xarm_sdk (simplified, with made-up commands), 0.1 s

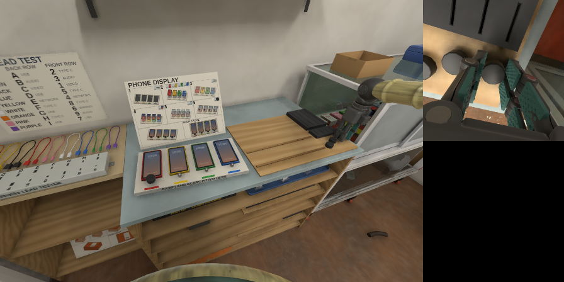R 781 -629 882, 0 0 -100, 32 -95 0, 30. Base. Camera 135 -1 1390, 76 1 -65, 1 -100 0
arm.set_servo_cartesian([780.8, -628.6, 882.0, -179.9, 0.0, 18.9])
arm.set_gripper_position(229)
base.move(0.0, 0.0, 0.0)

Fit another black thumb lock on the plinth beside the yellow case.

arm.set_servo_cartesian([775.7, -613.2, 908.1, -179.9, -0.1, 19.8])
arm.set_gripper_position(196)
base.move(-0.1, 0.1, 0.0)
